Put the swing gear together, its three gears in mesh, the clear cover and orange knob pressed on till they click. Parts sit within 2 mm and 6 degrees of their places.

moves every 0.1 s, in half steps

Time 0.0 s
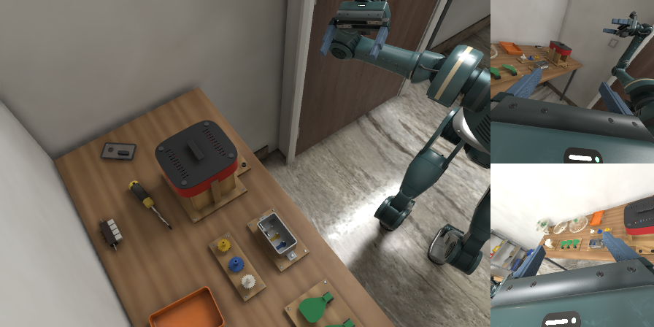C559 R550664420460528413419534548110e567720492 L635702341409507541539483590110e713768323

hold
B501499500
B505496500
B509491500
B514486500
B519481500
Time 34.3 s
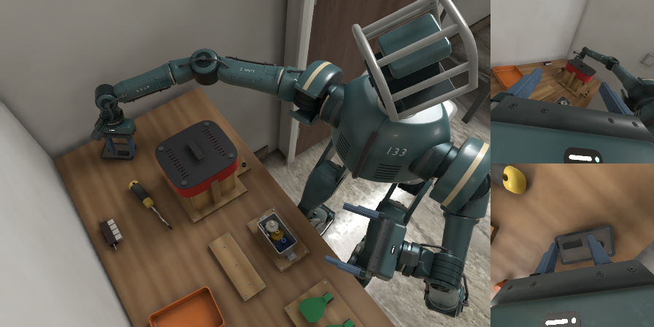C559 R387772426497597474400499509056e461712462 L538702329409507541540483590110e616768311

R500500500500500500500
R500500500500500500460
R500500500500500500460
R500500500500500500460
R500500500500500500460
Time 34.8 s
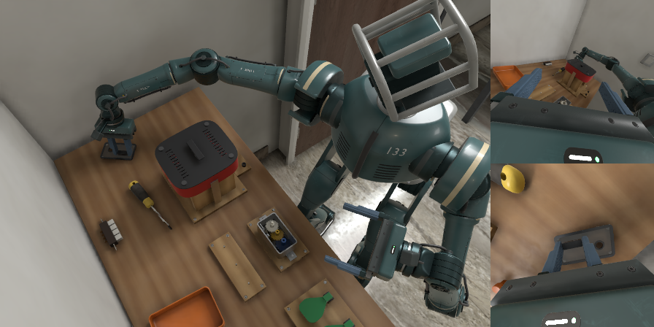C559 R387772426496597474400499509036e461712462 L538702329409507541540483590110e616768311

R500500500
hold
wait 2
R502486500
R504468499500504500500
R510440492500508500500
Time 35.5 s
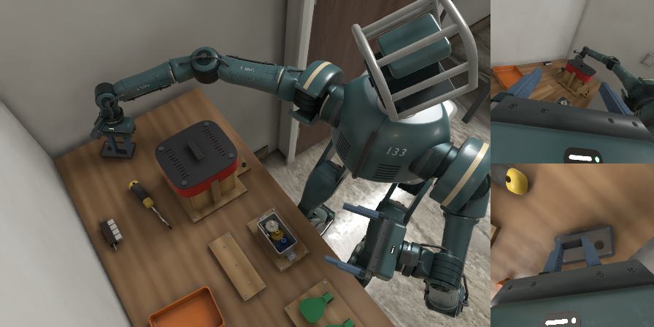C559 R388769426496597474401499510035e462711463 L538702329409507541540483590110e616768311

R520420484500510500500
R532408476500512500500
R541406472500514500500
R548410467500516498500
R553414462500514498500
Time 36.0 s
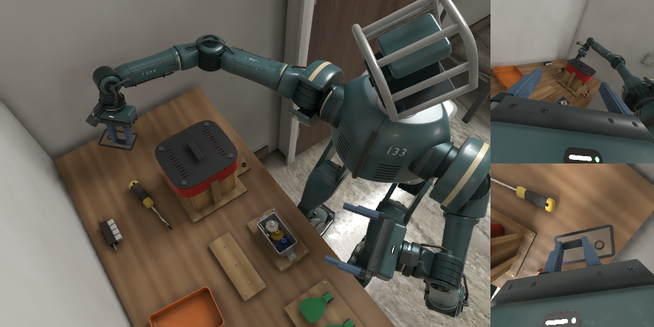C559 R397746420493597475402499522035e465706470 L538702329409507541540483590110e616768311

R558418457500514498500
R561422456500514500500e507478508
R563426452500514500500e507474504
R568432449500514500500
R572438448500516498500
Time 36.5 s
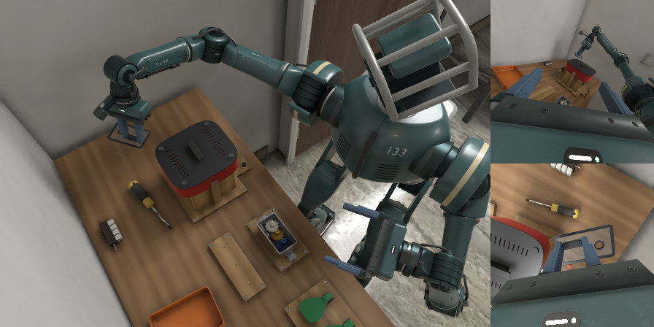C559 R413726408490597476406498534035e466701472 L538702329409507541540483590110e616768311

R575444446500516498500
R578452443500514498500
R582458442498514500500
R584466440498514500500
R586474441500514500500e501468476
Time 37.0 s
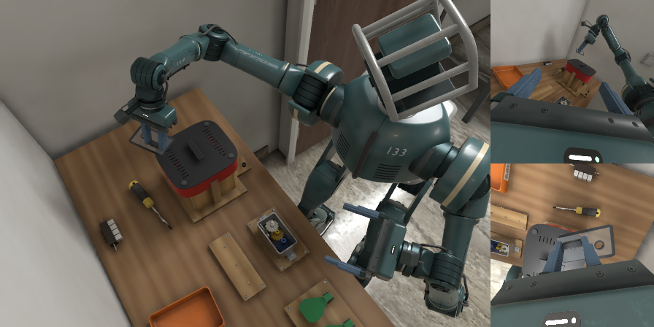C559 R434714393487597477412499547035e466695468 L538702329409507541540483590110e616768311

R589482439500514498500e502464472
R589490439500516500500e502466470
R589502439498516500500e502470464
R589510439498514500500e502470460
R588518441498514498500e503468456
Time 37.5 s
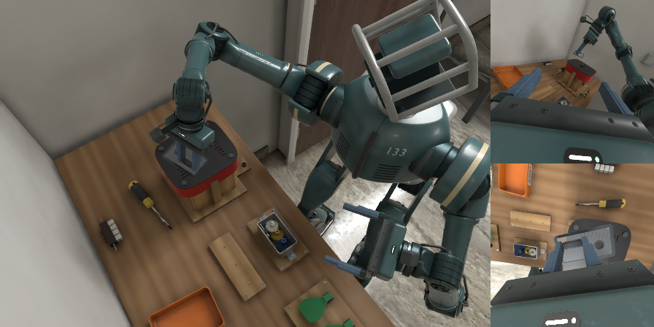C559 R458712377484597479419499558035e467686459 L538702329409507541540483590110e616768311

R590524443500514498500
R587534447500514500500
R585540448500514500500
R582546450498516500500
R582552450498516500500
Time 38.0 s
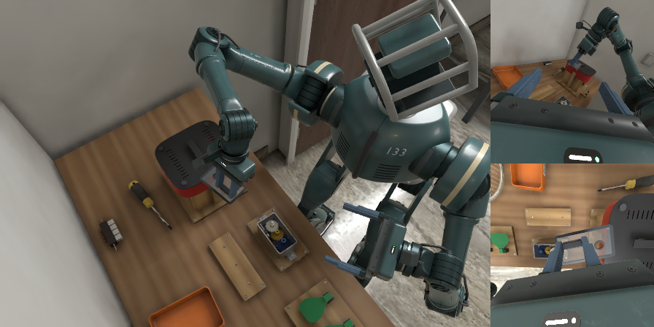C559 R481721363482597482427499569035e468679444 L538702329409507541540483590110e616768311

R581558454498514498500e515478432
R579562457500514498500
R574566460500514500500
R571570462498514500500
R569574465498514500500
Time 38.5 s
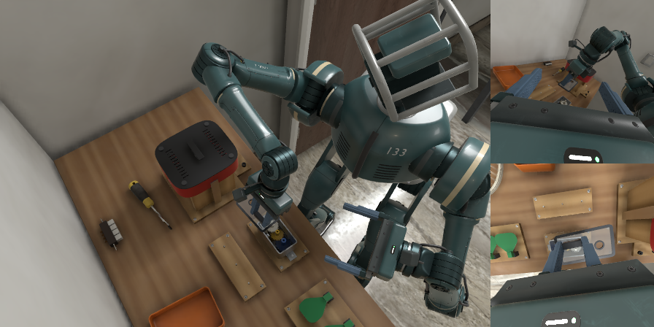C559 R501738352480597484437500577035e473675424 L538702329409507541540483590110e616768311

R562574470498514500500
R545564479498510500500
R529550488500508500500e515506458
R513530495
R505514497
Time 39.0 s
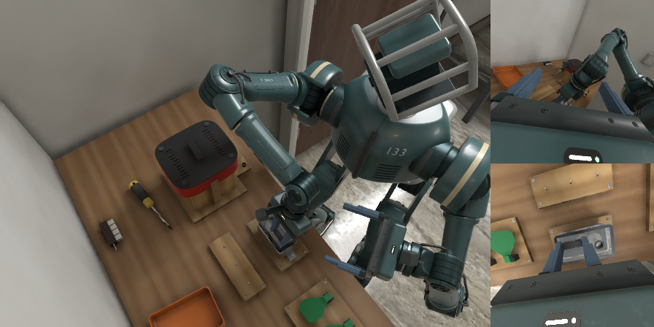C559 R512753347479597486444500583035e477676409 L538702329409507541540483590110e616768311

R500506500
R500504500
R500502500
hold
hold
R498504500498500500500
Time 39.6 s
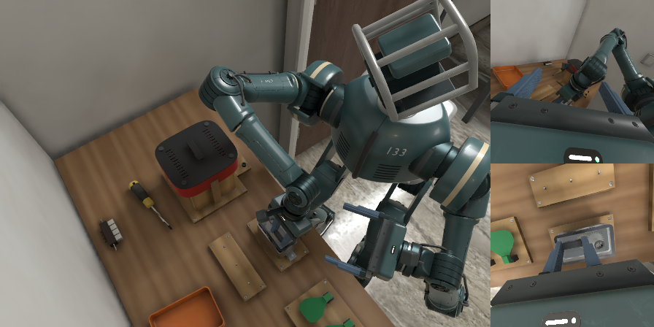C559 R512755347479597486444500583035e477677409 L538702329409507541540483590110e616768311

R496510499
R496514499
R500512500
R500512500
R500512500
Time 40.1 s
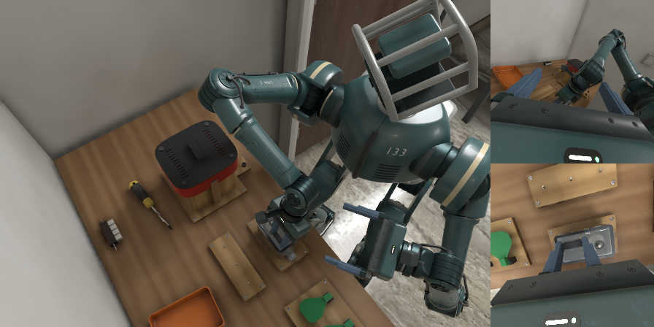C559 R511758347479597485444501583035e477678408 L538702329409507541540483590110e616768311

R500512500
R500512500
R500516500
R500520500
R498526500
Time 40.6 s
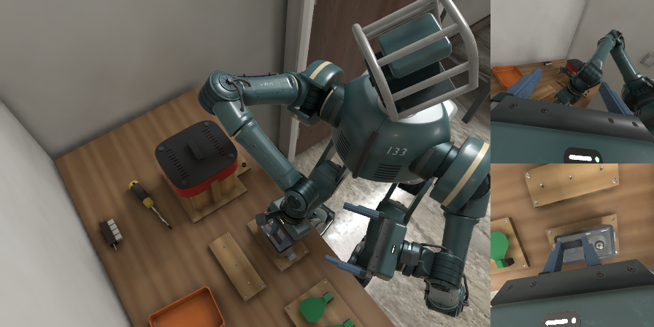C559 R511759347479597485444500583035e476679407 L538702330409507541540483590110e616768311

R498530500
hold
hold
R498522500502500498509
R498514500
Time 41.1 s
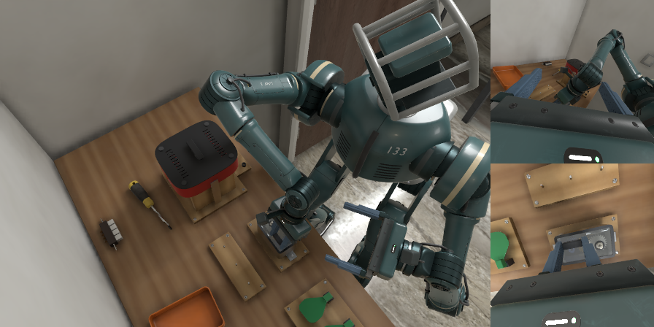C559 R511760347478596485444501583036e477679407 L538702330409507541540483590110e616768312

R498502500500500498509
R500496500
R500492500
R500490500
hold
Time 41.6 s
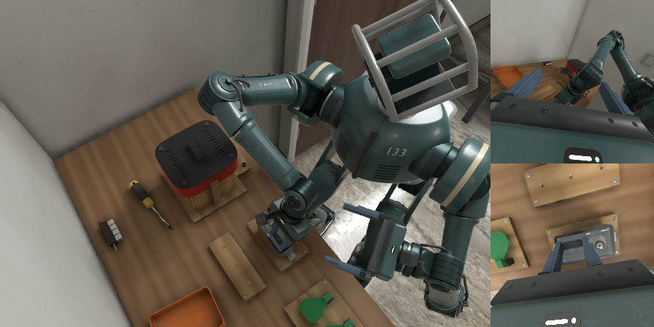C559 R511759347479597485444501583036e476679407 L538702329409507541540483590110e616768311

hold
hold
R500496500500500500510
R500496500500500500507
hold
hold
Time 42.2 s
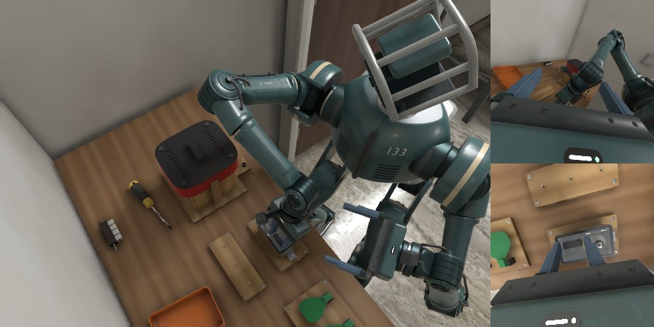C559 R511758347479597485444501583043e476679408 L538702329409507541540483590110e616768311

R500498500
R498486502
R495470505500498500500
R484450519500496500497
R471434533500496500500e489474563
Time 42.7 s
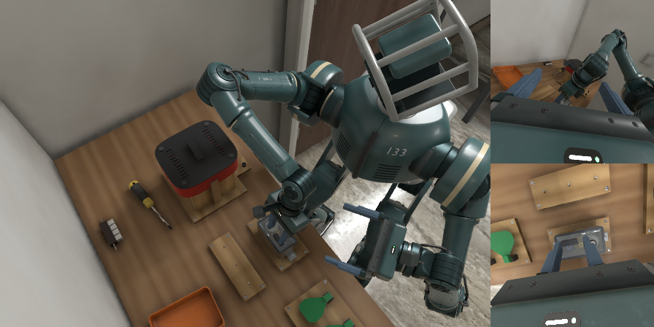C559 R509751349479597484442501582040e475677412 L538702329409507541540483590110e616768311

R457426546500496500500
R451426557500496502500
R446432564500494502500
R442438570
R441446573502494500500
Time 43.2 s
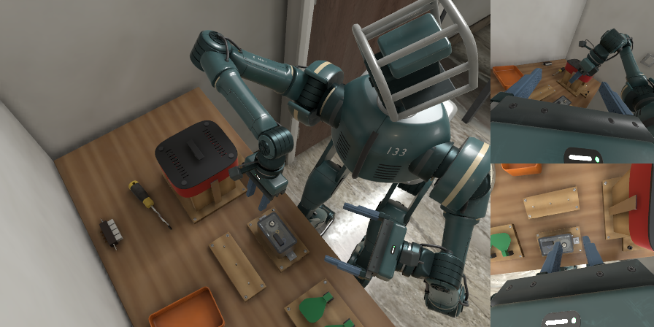C559 R495732365479596482439501579040e470675437 L538702329409507541540483590110e616768311

R439452575502494502500
R439458577500494502500e493534601
R438462581e497542600
R437468583502496500500e501552592
R436474582502494500500e503562584
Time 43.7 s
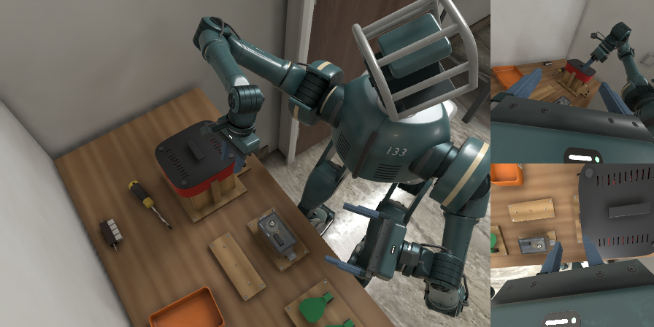C559 R479722386479596481435501576040e468686464 L538702329409507541540483590110e616768311

R433480584500494502500e507568581
R433484586500496502500
R435490586502496502500
R433494586502496502500
R433498586500496502500
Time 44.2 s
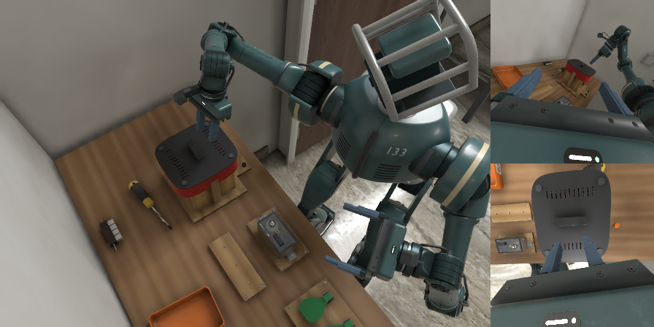C559 R462719409479595479431501572040e471705482 L538702329409507541540483590110e616768311

R433504584500494500500
R437512577
R442516570502496502500
R443526568502496502500e527538534
R438538569500496502500
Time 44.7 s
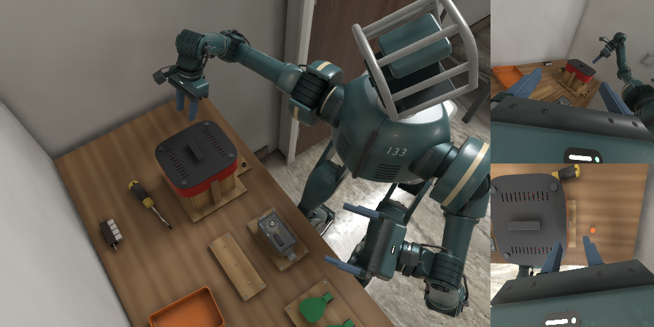C559 R446723428479595477428501569040e477720491 L538702329409507541540483590110e616768311

R440558563500496502500
R449578548500494502500
R463594531502494502500
R476602515500494502500
R489606506
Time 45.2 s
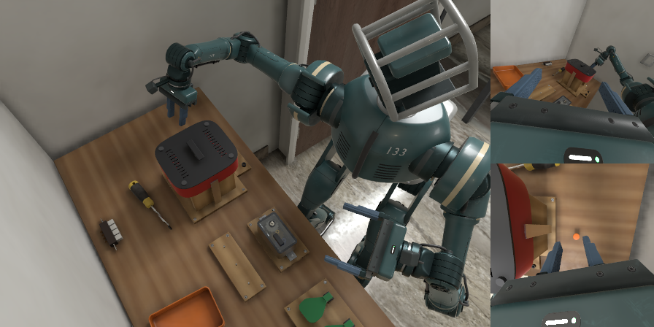C559 R436746437479595476424500565040e488730500 L538702329409507541540483590110e616768311

R496604501500496502500
R498590500500494502500
R498564498
R500540498e509508504
R500520500e506510501
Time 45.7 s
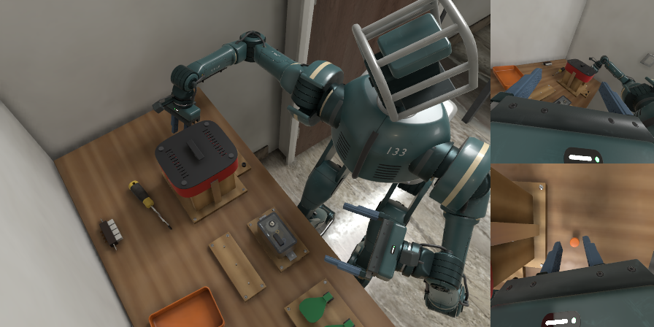C559 R435764437479595475422500563040e495733504 L538702329409507541540483590110e616768311

R500506500
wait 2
R500500500
hold
R500504500
R500510502
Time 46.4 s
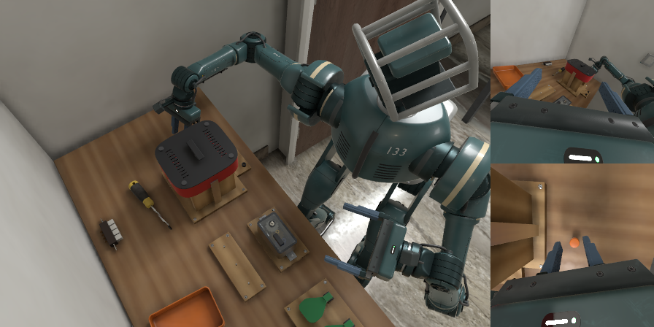C559 R435765437479595475423500563040e495734504 L538702329409507541540483590110e616768312

R497518503
R497524503500498500500
R498528502
R500526502
R500518500
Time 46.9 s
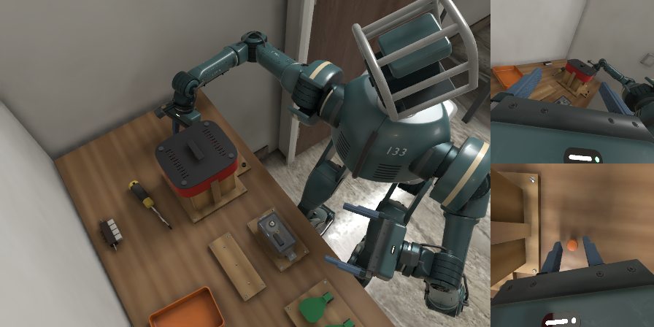C559 R435771438480595475422500563040e496734505 L538702329409507541540483590110e616768312

R500508500
hold
hold
R500500500500500500460
hold
hold
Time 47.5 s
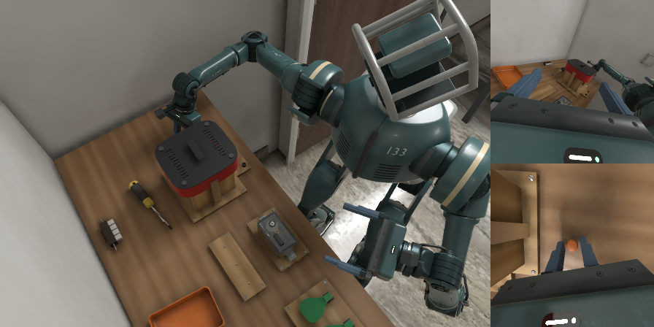C559 R435772438479595475422500563025e496734505 L538702329409507541540483590110e616768312

hold
hold
hold
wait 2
R500486500
R500468500500496500500e495502497
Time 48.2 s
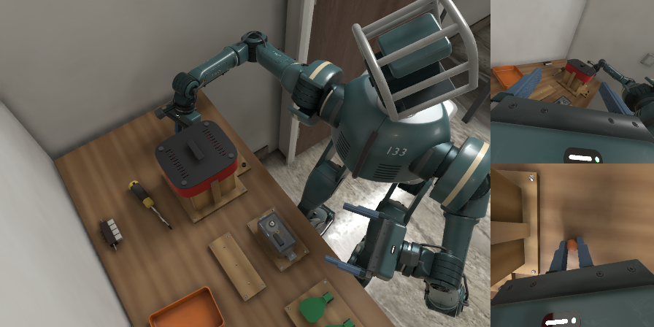C559 R435771438479595475422500563019e496734505 L538702329409507541540483590110e616768312

R502440498500490500500e487500493
R503416497498486500500e480492490
R507398495500484498500e469484483
R512392492500482498500
R517394485500480500500
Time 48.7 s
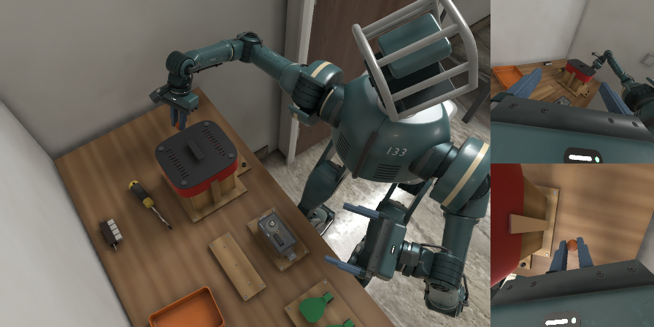C559 R436749437483595472415500552019e490731502 L538702329409507541540483590110e616768311

R525396481500480500500
R533402470500482500500
R542410458500482500500
R552424446500482500500
R559438435500482498500
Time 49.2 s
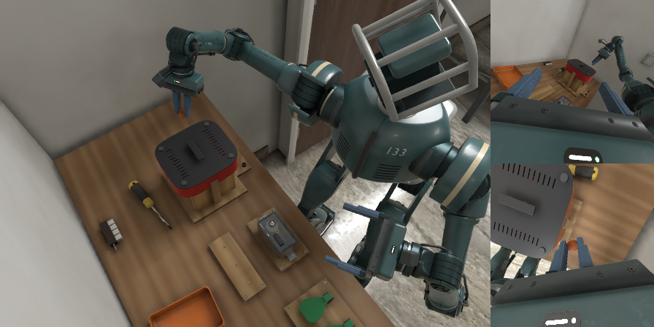C559 R446724428487594470407500537019e480721495 L538702329409507541540483590110e616768311

R565454426500482498500
R566468420500480500500
R569482416498480500500
R569492414498482500500
R569502414498482500500e478458459
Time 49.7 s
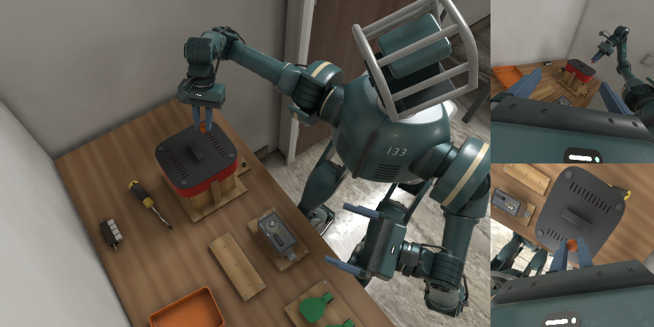C559 R464716407493595468402500521019e471710484 L538702329409507541540483590110e616768311

R567510414500482500500
R567516416498482500500
R569526416498482498500
R566534418498480498500
R566540420498480500500
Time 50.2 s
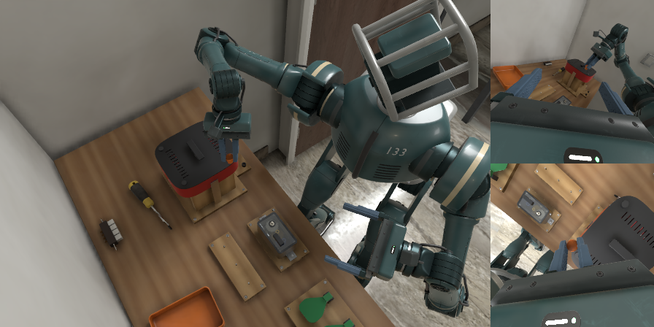C559 R482722385499595468400500504019e465700469 L538702329409507541540483590110e616768311

R565546424498482500500
R564552428498482500500e488474430
R560560431500482500500
R558566437500480500500
R555574442498480500500
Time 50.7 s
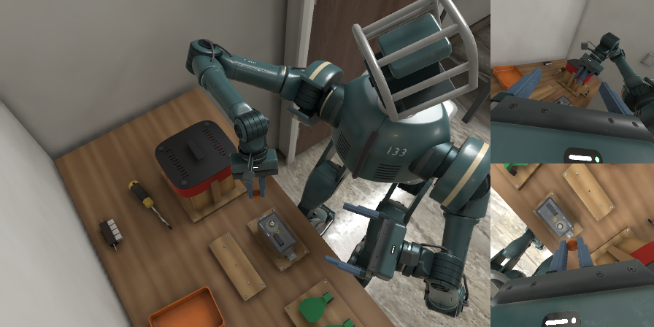C559 R499736366505595469401501487019e462694450 L538702329409507541539483590110e616768311

R549576451498482500500
R536566467498486500500
R523552480498490500500
R510532492
R503516497
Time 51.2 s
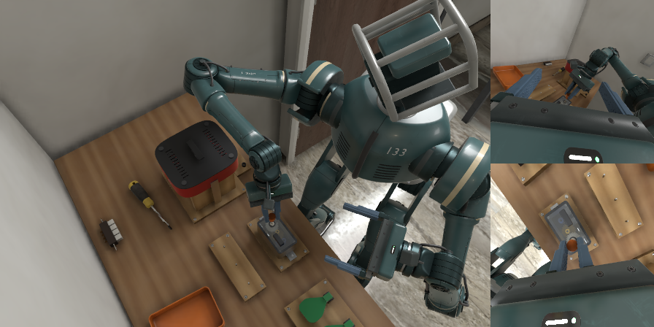C559 R508751359509595469403501475019e460698438 L538702329409507541540483590110e616768311

R500506500
R500504500
R498504500
R498502500
hold
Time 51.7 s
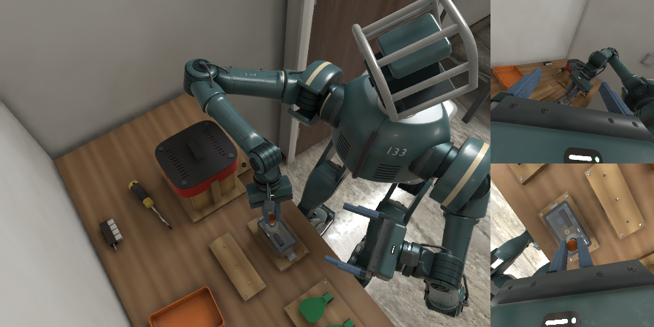C559 R508752359509594468403501476019e460698438 L538702329409507541540483590110e616768311

hold
R500504500500500502500
R502510500
R502514500
R500516500e500498498
R500514500
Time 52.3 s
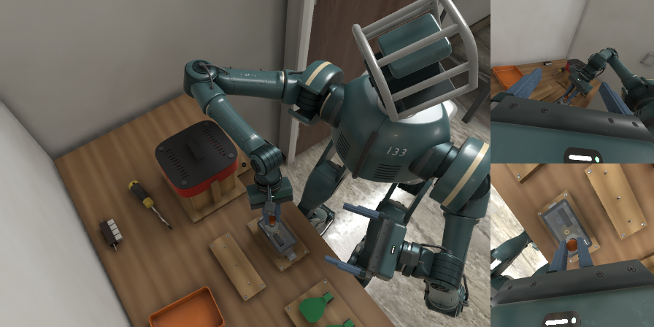C559 R508755359508595468403500476019e460699437 L538702329409507541540483590110e616768311

R500514500
R500516500
R500518498
R500524498
R500528498
